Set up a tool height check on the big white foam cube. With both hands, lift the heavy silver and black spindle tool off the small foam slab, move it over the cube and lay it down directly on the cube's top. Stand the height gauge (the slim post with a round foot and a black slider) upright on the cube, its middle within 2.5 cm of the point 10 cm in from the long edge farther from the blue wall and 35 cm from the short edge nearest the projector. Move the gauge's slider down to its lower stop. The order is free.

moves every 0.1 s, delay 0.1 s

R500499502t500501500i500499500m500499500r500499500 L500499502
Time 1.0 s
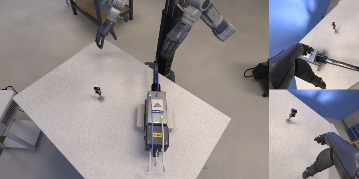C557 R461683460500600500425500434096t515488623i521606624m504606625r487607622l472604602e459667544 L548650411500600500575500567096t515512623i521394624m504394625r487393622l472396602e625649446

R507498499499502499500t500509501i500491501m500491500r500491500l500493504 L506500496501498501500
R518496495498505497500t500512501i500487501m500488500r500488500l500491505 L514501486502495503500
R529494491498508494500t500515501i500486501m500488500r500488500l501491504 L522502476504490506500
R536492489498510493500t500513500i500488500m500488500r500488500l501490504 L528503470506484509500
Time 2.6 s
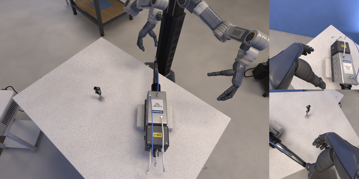C557 R526670437533590471406531489060t515510624i521584625m504585625r488585622l473587610e499655514 L594657357428569502471468590096t515512623i521394624m504394625r487393622l472396602e628653449

R515497497499504497500 L511500489501495501500
hold
hold
hold
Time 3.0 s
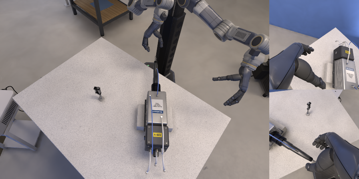C557 R531669435534589469406534493060t515510624i521584625m504585625r488585622l473587610e505653512 L598657352426567498466465588096t515512623i521394624m504394625r487393622l472396602e626649447

L500499502
hold
R501499502
R501499503
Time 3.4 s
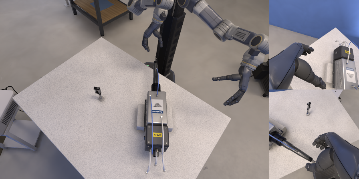C557 R531669435534588469406534493060t515510624i521584625m504585625r488585622l473587610e505653512 L598657352426568498466465588096t515512623i521394624m504394625r487393622l472396602e626650447

hold
hold
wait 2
L500500502
R500504502e500503499 L500504502e499504499
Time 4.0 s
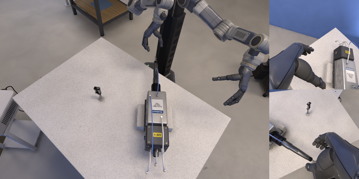C557 R531669435534588469406534493060t515510624i521584625m504585625r488585622l473587610e505653512 L598657352426568498466466588096t515512623i521394624m504394625r487393622l472396602e626650447

R500511502e500511499 L500511502e499511499
R500518502e501518500 L500518502e499518499
R500524502e501522500 L500523502e499522500
R500525502e500523501 L500524502e499523500
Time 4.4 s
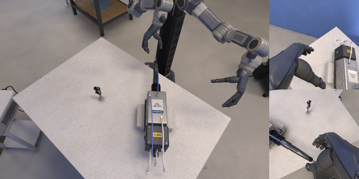C557 R531674435534588469406534493060t515510624i521584625m504585625r488585622l473587610e505658512 L598663352426568498466465588096t515512623i521394624m504394625r487393622l472396602e626655447

R500522502e501521500 L500522502e498522499
R501520502e501520500 L500520502e498520499
R501520502e501519500 L500519502e499519499
R500519501e501519500 L500518502e499519499
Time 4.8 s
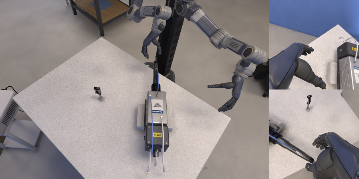C557 R531685435534588469406534493060t515510624i521584625m504585625r488585622l473587610e504668513 L598673352426568498466465588096t515512623i521394624m504394625r487393622l472396602e626665447

R499518501e501519499 L500518502e498520498
R500515502e502517499 L500515502e498518498
R500509502e502511499 L500508502e499510498
hold
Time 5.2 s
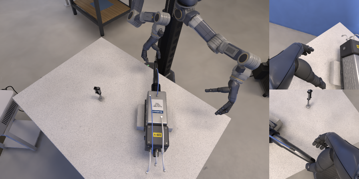C557 R531693435535588469406534493060t515510624i521584625m504585625r488585622l473587610e505677513 L598682352426568498466466588096t515512623i521394624m504394625r487393622l472396602e626674447

L500499502
hold
R500500502
hold
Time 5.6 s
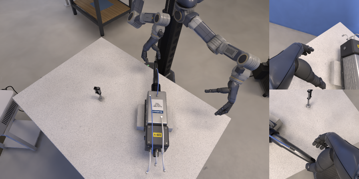C557 R531694435534588469406534493060t515510624i521584625m504585625r488585622l473587610e505678512 L598682352426568498466466588096t515512623i521394624m504394625r487393622l472396602e626674447

Lt516512495r500501500l500502501
Lt515519491
Lt515518490r500501500l500502501
Lt515510492
Lt515504495
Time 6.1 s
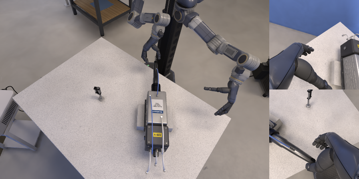C557 R531694435534589469406534493060t515510624i521584625m504585625r488585622l473587610e505678512 L598682352426568498466465588096t530529616i521394624m504394625r487394622l472398603e626674447

Lt513501496
Lt513501496
Lt512501495
Lt511501495
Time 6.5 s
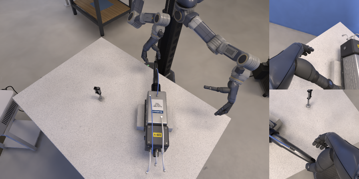C557 R531694435534588469406534493060t515510624i521584625m504585625r488585622l473587610e505678512 L598682352426568498466465588096t548530611i521394624m504394625r487394622l472398603e626674447

Lt515502491
Lt517500491
Lt513499493
Lt512500492
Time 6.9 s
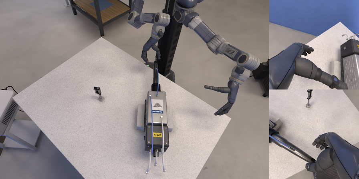C557 R531694435534589469406534493060t515510624i521584625m504585625r488585622l473587610e505678512 L598682352426568498466466588096t568529603i521394624m504394625r487394622l472398603e626674447

Lt508502492
hold
L500498504
hold
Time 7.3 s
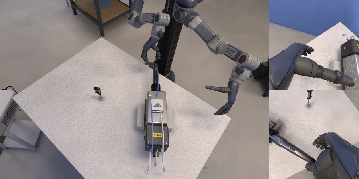C557 R531694435534589469406534493060t515510624i521584625m504585625r488585622l473587610e505678512 L598682352426568498466466588096t580527596i521394624m504394625r487394622l472398603e626674447

hold
hold
R507513496t500505500i500495500m500495500r500495500l500497500 L500500501502497506500
R513527489 L500502501503494511500
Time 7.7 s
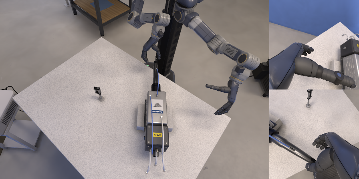C557 R531694435534588469406534493060t515510624i521584625m504585625r488585622l473587610e505678512 L598682353426568498466466588096t581528594i521394624m504394625r487394622l472398603e626675447

R518536486499501500500i500495500m500495500r500495500l500497499 L500504501505491515500
R519539484t500504500i500495500m500495500r500495500l500497499 L500503501506490517500
R518539486t500504500i500495500m500495500r500495500l500497500 L500504501506488520500
R515537489t500504500i500495500m500495500r500495500l500495500 L499504501507487523500
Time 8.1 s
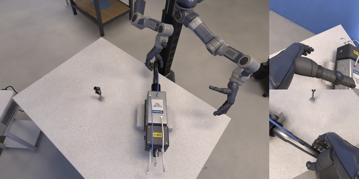C557 R538709428534588468406534493049t515515625i521578625m504578625r488579622l473582609e512680513 L597683352414551493465452580096t581528594i521394624m504394625r487394622l472398603e626679448

R509532493t500504500i500495500m500495500r500495500l500494500 L499505502508486525500
R503526498t500504500i500495500m500495500r500495500 L498505502509484527500
R501526500t500504500i500495500m500495500r500495500l500495500 L498506501509483528500e497527512
R498525500t500499500i500495500m500495500r500495500l500495500 L497507499509484528500
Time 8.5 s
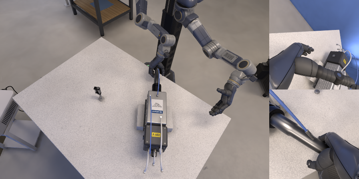C557 R543722425534588468406534493038t515519625i521572625m504572625r488573622l472576609e518682513 L596684352404518476471430565096t581528594i521394624m504394625r487394622l472398603e625690452

R496525501501500499500i500495500m500495500r500495500l500495500 L497508499509484528500
R494522502500499499500i500495500m500495500r500495500l500495500 L495507500509484527500
R488516502499497501500t499501500i500495500m500495500r500495500l500495500 L494506501509485526500
R481511503499495503500i500494500m500495500r500495500l500495500 L494506500508487524500
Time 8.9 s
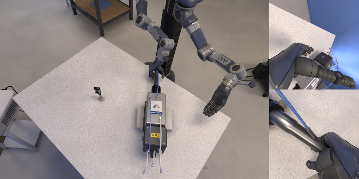C557 R542728424535588469406534491034t516516625i521565626m504566626r488566622l472570609e518684514 L596686350414483453490413549096t581528594i521394624m504394625r487394622l472398603e621703458

R471508502499491505500i500494500m500495500r500495500l500495500 L495507499507488521500
R464508500499488506500i500494500m500494500r500495500l501495500e469513507 L495507499506489518500
R459508497498486507500i500494500m500494500r500495500l501495500 L495507499505491515500
R457509494498484507500i500494500m500494500r500494500l500495500 L495507498503493512500
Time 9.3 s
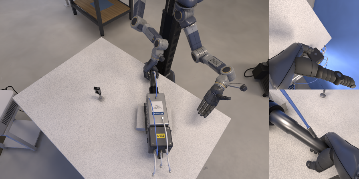C557 R531729424532591472406526477028t515516625i521558626m504559626r488560622l472564609e508689516 L594688349433464435512409539096t581528594i521394624m504394625r487394622l472398603e614712464

R457509491497484506500i500494500m500494500r500494500l500495500 L495507496502496508500
R458509488497484506500t500508499i500497499m500499499r500492500l500492500 L495510496502498505500
R459509485497484505500t501520497i499493497m500498498l501492500 L496517495e497503502
R462509482497484504500t502531492i499487493m500496496 L495526494e496504503
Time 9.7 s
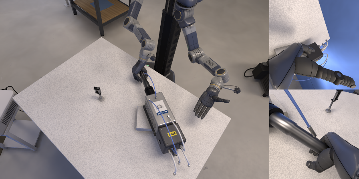C557 R513729421529593476413515452021t515517624i521552626m504552625r488552622l472557609e496692519 L592692348444458429521409537096t581528594i521394624m504394625r487394622l472398603e611716465

R466509481498486503500t503535488i499487492m500493496 L494535493500499500500e492506503
R471508481498487502500 L493540492e490506502
R478508484498491501500t502513496i499495496m500499500 L494537493
R486508489499495500500t501502500i500498499m500503502 L495530495
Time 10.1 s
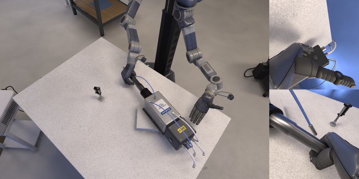C557 R498730413529594480427508432000t515538620i521546623m504547621r488549622l472551609e490689519 L590706345445458428522410537096t581528594i521394624m504394625r487394622l472398603e608718466

R494508495500498499500t500493502i501502501m500505503 L498517498
Rt500486503i501506502m500506503
R501508501
Rt500506498i500498498m500499499
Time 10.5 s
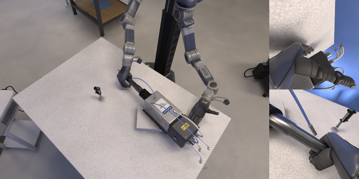C557 R494730410529594481432507427005t515530622i521549624m504552624r488549622l472551609e491686518 L589714343445458428522410537096t581528594i521394624m504394625r487394622l472398603e605719466

Rt502524492i499488494m500494497
Rt503531489i499485493m501493496
Rt503522492 L500500499
Rt502515496i500489497m500495500r500498500l500498500
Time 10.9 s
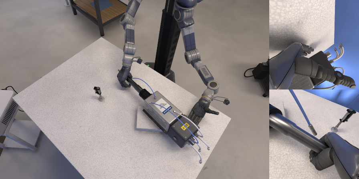C557 R494730410529594481432506427000t515538619i520547622m504548622r488549622l473551609e491685518 L589714343445458428521409537096t581528594i521394624m504394625r487394622l472398603e605719466

R501508500500502499500t502506499i503493499m500498502 L499500499
Rt501498501i503498500m500501502
Rt500491502i503503501m500504502
hold
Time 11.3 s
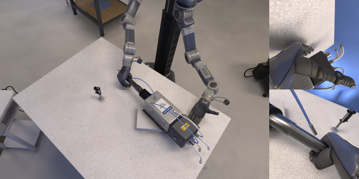C557 R493730410529594481432506427000t515535621i521546624m505546623r488547622l472549609e491685518 L588714343445458428521409537096t581528594i521394624m504394625r487394622l472398603e605719466

Rt500501500i500499500m500501500 L495500494500501500500
Rt502519495i499491496m500496498 L486500483499502499500
Rt504531488i498484492m500492496 L478500474
Rt503527488i498487493 L474500472
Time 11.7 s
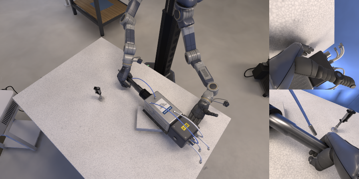C557 R494730410529594481432506427000t516532622i521545623m505548624r488547622l472549609e491685518 L586714339443458429522410537096t581528594i521394624m504394625r487394622l472398603e605717462

Rt502516494i499491496m500498499 L473500472
Rt502506498i500495498m500502501 L474499473
Rt501497501i501499500m500504502 L478498477
Rt500490502i503503501m500505502 L483498484
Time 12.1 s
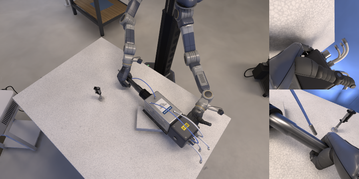C557 R493730409529594481432506427000t515536620i520546624m504545623r488547622l472549609e491685518 L573714326443457430522410537096t581528594i521394624m504394625r487394622l472398603e597706448

R502508502m500504502 L490497491
Rt500501500i500501500m500501500 L497494497
R502505502t502518495i499491496m500496498 L500490500
R501500502500502498500t504531488i498484492m501492496 L500485500l501502501
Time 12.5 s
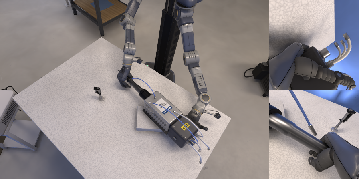C557 R493730409529594481432506427006t515528622i521548624m504549624r488547622l472549609e491686518 L569713322443458430521410537096t581528594i521394624m504394625r487394622l472398603e595703446

R501491503499503498500t503527489 L500479500l501505503
R500480504498504498500t502517494i498489495m500496499 L500471501499500502500i500502501m500502501e507496499
R499471505497504497500t502507498i499492497m500498500 L501462502497500503500i500504502m500504501r500502501l501505502e507493497
R498465508497504497500t501499501i500499500m499502501r500504500l500504500 L502454503496500503500i501506502m501506501r501504501l501504502e505491496
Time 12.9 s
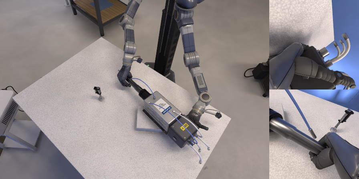C557 R494727409530593479429507429000t515540620i521546624m505545623r488547622l472549609e489687519 L569710322443458430521410537096t581528594i521392623m504391625r487393621l472400605e597705448

R497461508496505497500t501501500i499495497m500499500r500500499l500501500 L503447503495500504500i501509503m501510501r501507502e504488493
R498460509496504498500t502515494i499488494m500495498r500499500l500499500 L503447504494500505500i501512504m501513502r501509502l501505502
R498461507496503498500t504529487i497479489m501492496l500498500 L500451504494500505500i500514504m501516502r500513503l501504502
R498461509497502498500 L502452505494500505500i500515505m500516502r500515503l501504502
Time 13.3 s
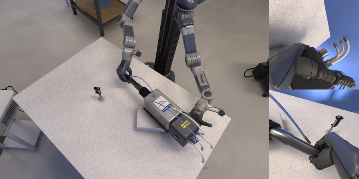C557 R493715409532591474425507434000t514534622i520550625m504544623r488548621l472550609e485685520 L570701322443453432524412541096t581528594i521391623m504389624r488391621l472399604e599705448

R498472510498502498500i500479490 L503461505495500504500i500515505m500516502r500515503l501504502
Li501514504m500515502r501515503l500502501
R499491506t504527488i497478489 L502476503m501514502r501513503l500499499
Li502509503m501511502r502510502l499495497
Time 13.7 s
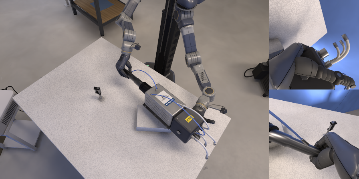C557 R493706410533589470423507437000t515536621i522550625m504542623r488547622l472549609e484683519 L570693322444449434526414544096t581528594i521396625m503395625r487397622l473402606e599704448

Li502505501m502508501r502506501l499492496
R505492514500500500500e499498500 L503476507496501502500i502501500m502505501r502502500l498491495
R517493526501502500500e498507505 L508476514496503502500i501499500m502504501r502500500
R530496539502505500500e501515506 L515476520496505502500i501499500m501505501r501501500l499496497
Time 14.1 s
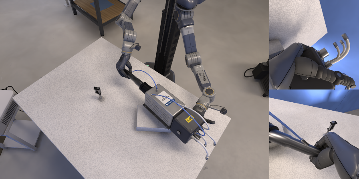C557 R494706411533590470423507437000t515536621i521550625m505542623r488547622l472549609e484684520 L570694322444449435527414544096t581528594i522393624m504393625r488395622l471396602e599705448

R542498549502507499500e503520508 L520477525496507502500m501510501l500502501
R550499555503507499500e509520506 L523477529496508502500i500510504m501516503r501511503
R554500558503508499500e514517503 L524478531496509502500i500514505m501516503r501515504
R554502556503508499500e519514501 L522479531496509502500
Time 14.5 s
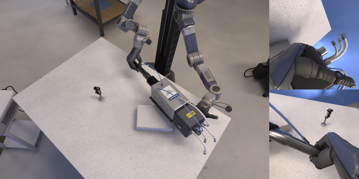C557 R511708428531590470416511446000t516537621i521550626m505542622r488547622l472549609e485693524 L576694332436449442531414541096t581528594i521386621m504385623r487387619l471394601e605707452

R550504552504507499500e522511499 L520481530496508502500
R543506545504506499500e522509498 L516483526495507502500
R535508537504504498500e520507498 L512485521495506503500m502514503
R529512531505503498500e517508501 L509490518496505503500
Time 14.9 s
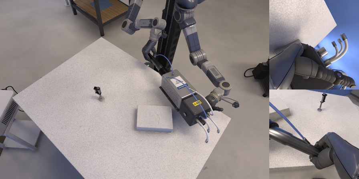C557 R533712449528591471411514457000t515536621i521550625m505541622r488547622l472549609e494700524 L585695344428449452535414538096t581528594i521389622m503388623r487390620l471396602e610709457

R525519528504503498500e516511504 L509496516496504503500m502515503
R523525525503502498500e513514507 L508502515495504503500i501510504
R521528522502502498500e511514509 L508505514495503502500
R517527519501501498500e508513510 L506504511496502501500
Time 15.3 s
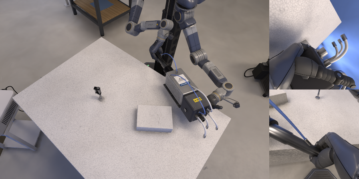C557 R545722459529592474409518464000t516537621i521549625m505541622r488547622l472549609e501706527 L588702351424449459537415537096t580528594i521389622m503388623r487390620l471396602e612710459

R512524515e505511509 L503501508497501499500
R505519510500500499500e502508507 L500497506497500498500m501515502
R501513506e500505505 L498493503497499499500r502512503
R499510505499499499500e499504504 L498490502497498500500
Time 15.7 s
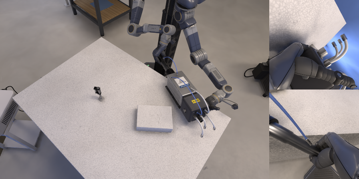C557 R551735464530592474408520466000t516537621i521549625m505541622r488547622l472549609e503712531 L590711354421453462534413537096t580528594i521389622m503388624r487390620l471396602e612711460

R499508504e498503503 L498489501497498500500
R499506504e499502502 L499487501497499500500
R499505504499499500500e500501502 L499487501i501509503m502514502r502511503
R499503503e500500501 L498487501499499501500i501509503r501511502
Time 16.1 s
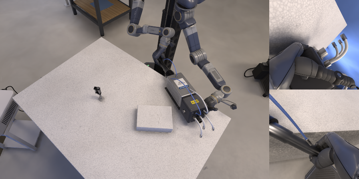C557 R552740464531591473408520466000t516537621i521549625m505541622r488547622l472549609e503714533 L589714354419455462530413538096t580528594i521392623m503392624r487394621l471397603e612712461

Re500499499 L498487501m501512501r501510502
Li501508502
hold
hold
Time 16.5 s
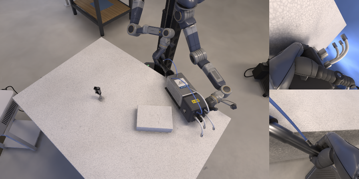C557 R552741464530591472408520465000t516537621i521548625m505541622r488547622l472549609e503714534 L590715354419455462530413539096t581528594i521395624m503395624r487396622l471397603e612711460

R502512500t501514495i498489495m500498499
R505522497t499500500i500499500m500499500 L499489501
R507525497t500497501i501503501m500501500r500502500l500502500 L499492501
R507525498t500490502i501512501m500510501r500510500l500510500 L499495502
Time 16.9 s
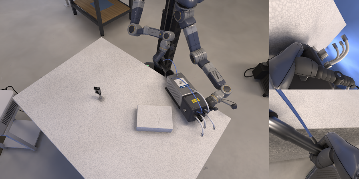C557 R554749462531591473408520465000t516537622i521549625m504542623r488547622l472549609e505715535 L590714354419455462530413539096t581528594i521396624m503396624r487397622l471397603e612711460

R504521499t500481502i501521500m499528504r499522500l499520500 L500496502
R502518500t499473502i500522501m500530503r500522500l500524500 L502503503l500499500
R502513500t499475500i500517500r501513500 L507508504501498501500
R502510500t499481499m500510499r500510500l501510500 L513509506501497500500
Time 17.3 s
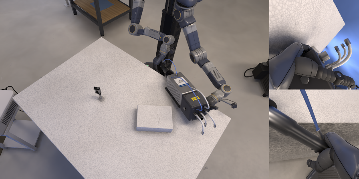C557 R554754462530591473408520465040t515514624i521570626m504569626r487568622l472571609e505716536 L590713355420454462531414541096t581528594i522402626m504403625r488403623l471397603e612710459

Rt500489499r500506500 L520507508501497500500
Rt502495500 L526503511501497500500
Rt502500500 L532501513501496500500
R503507500t500504501 L535500514500495500500
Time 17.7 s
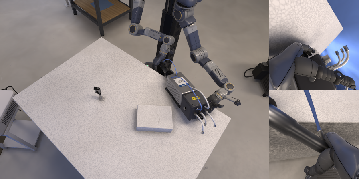C557 R554754462530592474408520465060t516500623i521575626m504575625r488575622l472577609e506716535 L600715359422454457528413541096t580528594i522402626m504405625r488405623l471397603e614712463

Rt499506501 L530498512500496500500
R502506500t499507501 L522494509500497500500
R502500501502500500500t499507500e500496495 L514485506e509499506
R501493502505500501500t499506500 L508478503
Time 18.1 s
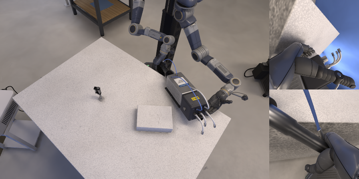C557 R554754462530592474408520465054t515506624i521575626m504575625r488576622l472577609e506716535 L612714363425454453526413543096t580528594i522402626m504405625r488405623l471397603e617713467

R501487502507500501500t499505500 L505472502
R501487502508501502500t500504500 L504470502
R501485502508500502500 L503470501498501498500
R500485502508500501500 L501471501496503495500
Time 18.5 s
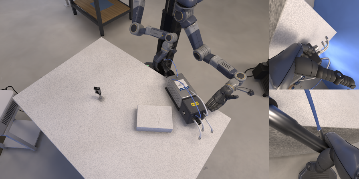C557 R554746463525596485407520468049t514512624i521575626m504575625r488576622l472577609e508711530 L615702364425454453526413543096t580528594i522402626m504405625r488405623l471397603e620712468

R500487501507500501500 L500471501492506491500
R500489501506500501500 L501469500489508487500
R500491501505500501500 L501469500488509484500
R500493501503500500500 L501470501486510482500
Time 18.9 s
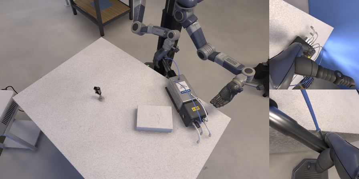C557 R554738464523597496407520470048t514512624i521575626m504575625r488576622l472577609e511705525 L615689364414462466516416552096t580528594i522402626m504405625r488405623l471397603e624705464

R499490501501500500500t501500501 L500471501485512481500
R497480501 L500472501485512481500
R495476501499499499500 L500474502486510482500e509466488
R492477500500497499500t500502500e492489493 L499478502487509484500e507469490
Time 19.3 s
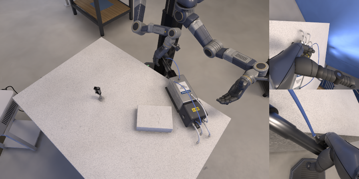C557 R553732463522597498407521470048t515512625i521575626m504575625r488576622l472577609e512702522 L615678364402484488504427568096t580528594i522402626m504405625r488405623l471397603e629691456

R484485496500494500500t500504500e486491495 L500482502490507488500
R476494491500492500500t500506500e480497500 L499487502494505492500
R465499486500488500500e473499503 L499494502497502496500
R455499480500485500500t500508499
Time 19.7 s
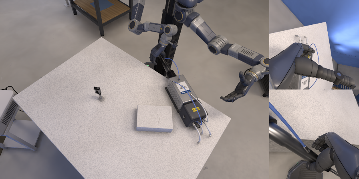C557 R545727461523597500411521460048t515512625i521575626m504575625r488576622l472577609e506699521 L614672365400499499500436577096t580528594i522402626m504405625r488405623l471397603e631680453

R453499475499484500500t500508499
R456499474499485500500t501509499 L499499501500500500500
R466498478500488500500t501509499
R478497484500492500500t501509500
